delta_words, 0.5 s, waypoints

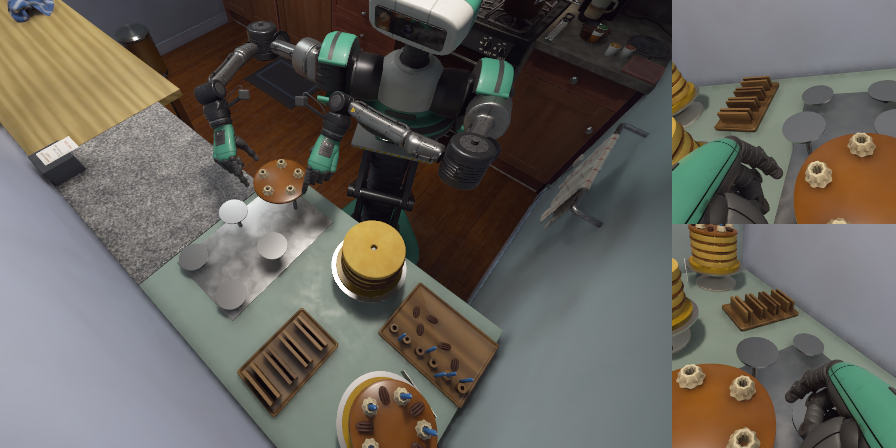R -238 702 579, 43 90 -8, -14 -2 -99, 56, tips 15 -2 124, 15 95 126, 6 44 75, -10 40 66, -21 39 60. L -70 701 553, -34 94 4, 16 1 99, 56, tips 15 2 124, 15 -95 126, 6 -44 74, -10 -40 66, -21 -39 59. Base. Camera 887, 1 87 50, 100 -1 0

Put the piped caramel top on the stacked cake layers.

R right 7 down 32 near 1 tipaway 1 open 1t500500500i500500500m500500500r500500501l500500500 L left 8 down 33 away 1 cw 1 open 1t500500500i500500500m500500500r500500500l500500501 B500500500
